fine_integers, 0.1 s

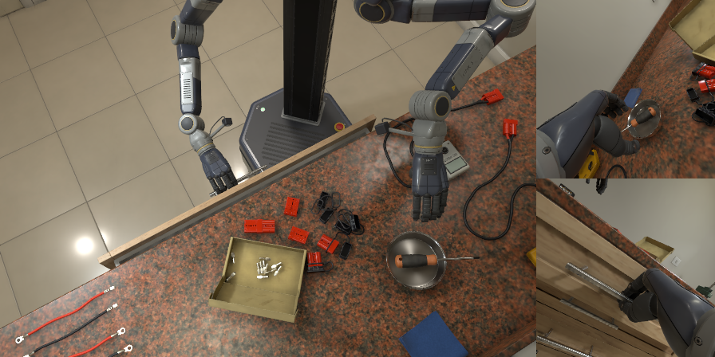R 516 -78 785, 42 51 -75, 54 52 66, 0, tips 16 45 122, 22 51 126, 5 45 121, -11 44 120, -26 55 109. L 537 416 1073, 25 18 -95, -94 -17 -28, 60, tips 15 -9 125, 21 -84 126, 4 -84 125, -12 -85 121, -28 -87 109. Camera 972 209 2125, -35 -13 -93, -28 96 -3
51593,-7839,78495,10471,25498,9904,0,1591,4466,12215,2216,5098,12575,505,4484,12078,-1140,4415,11989,-2642,5477,10892,53681,41632,107327,-21900,17968,-1179,5995,1500,-930,12461,2108,-8442,12584,362,-8407,12547,-1243,-8464,12137,-2751,-8694,10925

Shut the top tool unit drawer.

54773,-4553,78847,10031,24370,10942,0,1944,7234,10737,1916,3398,11775,507,4398,12025,-1132,4366,11964,-2648,5374,10901,53713,41659,107282,-21900,17976,-1190,6031,1530,-857,12434,2104,-8461,12584,366,-8426,12549,-1239,-8438,12131,-2741,-8692,10926
